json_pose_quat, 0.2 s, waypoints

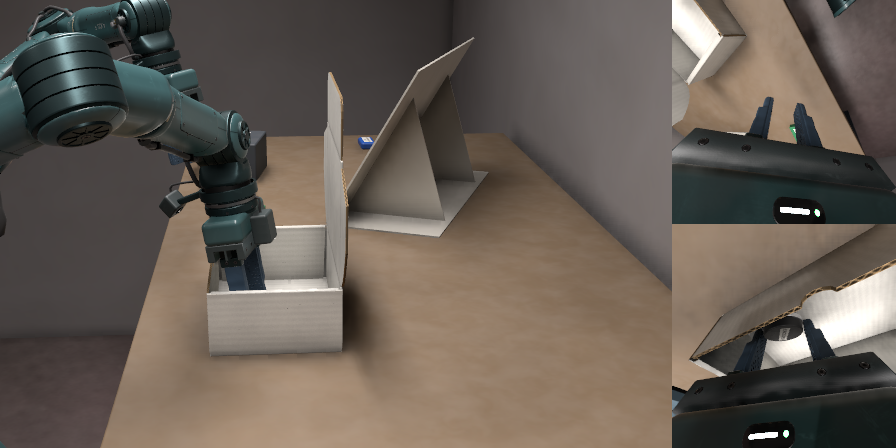R 468 -44 36, 17 -6 -98, 24 97 -2, 53. L 363 257 150, 23 -11 -97, -64 73 -23, 30. Base. Camera 505 -1153 500, 6 95 -31, 100 -6 0
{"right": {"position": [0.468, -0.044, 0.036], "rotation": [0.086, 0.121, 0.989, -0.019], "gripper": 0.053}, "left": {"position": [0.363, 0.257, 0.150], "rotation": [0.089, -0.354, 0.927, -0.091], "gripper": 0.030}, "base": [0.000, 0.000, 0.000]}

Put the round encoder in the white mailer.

{"right": {"position": [0.467, -0.044, 0.019], "rotation": [0.087, 0.122, 0.989, -0.018], "gripper": 0.064}, "left": {"position": [0.363, 0.257, 0.149], "rotation": [0.091, -0.351, 0.928, -0.087]}, "base": [0.000, 0.000, 0.001]}
